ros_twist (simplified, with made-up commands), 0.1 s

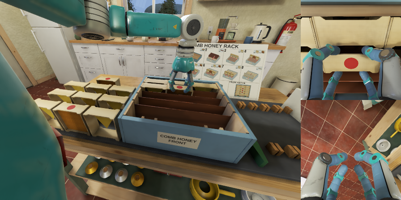R 317 -424 213, 2 -2 -100, 92 38 1, 22, tips 0 -18 123, 18 0 123, 0 18 123, -18 0 123. L 525 283 134, -1 -1 -100, 98 -19 0, 55, tips 0 35 123, 35 0 123, 0 -33 123, -34 0 123. Base. Head 46 34. Camera 138 63 359, 58 59 -56, 72 -70 0

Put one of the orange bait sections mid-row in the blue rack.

right_twist: {linear: {x: 0.000, y: 0.000, z: 0.000}, angular: {x: 0.00, y: 0.00, z: 0.00}}
right_gripper: {position: 0.022}
right_thumb: {thumb_x: 0.000, thumb_y: 0.000, thumb_z: 0.000}
right_index: {index_x: 0.000, index_y: 0.000, index_z: 0.000}
right_middle: {middle_x: 0.000, middle_y: 0.000, middle_z: 0.000}
right_ring: {ring_x: 0.000, ring_y: 0.000, ring_z: 0.000}
left_twist: {linear: {x: 0.002, y: 0.003, z: -0.004}, angular: {x: 0.00, y: 0.00, z: 0.00}}
left_gripper: {position: 0.060}
left_thumb: {thumb_x: 0.000, thumb_y: 0.000, thumb_z: 0.000}
left_index: {index_x: 0.000, index_y: 0.000, index_z: 0.000}
left_middle: {middle_x: 0.000, middle_y: -0.010, middle_z: 0.000}
left_ring: {ring_x: -0.010, ring_y: 0.000, ring_z: 0.000}
cmd_vel: {linear: {x: 0.000, y: 0.000}, angular: {z: 0.00}}
head: {pan: 0.00, tilt: 0.00}
